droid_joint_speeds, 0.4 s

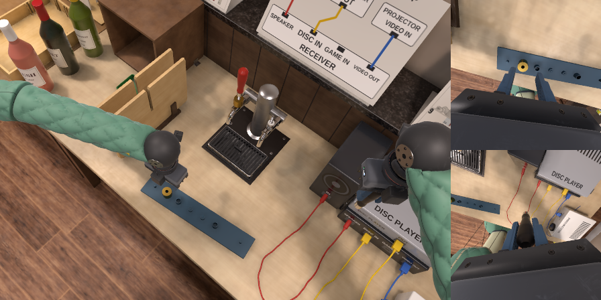R joints -35 106 63 106 111 -111 -156, 602 -535 393, 0 0 -100, 17 -99 0, 26. L joints 101 24 -97 116 -82 83 -108, 615 -69 102, 1 0 -100, -31 -95 0, 42. Torso joints 572. Base. Camera 269 -274 1073, 45 7 -89, 27 -96 6

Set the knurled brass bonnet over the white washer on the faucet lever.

[0.00, 0.00, 0.00, 0.00, 0.00, 0.00, 0.00, 1.00, -0.08, 0.02, -0.06, 0.05, -0.11, -0.05, 0.05, 0.62, 0.000, 0.000, 0.000, 0.000]
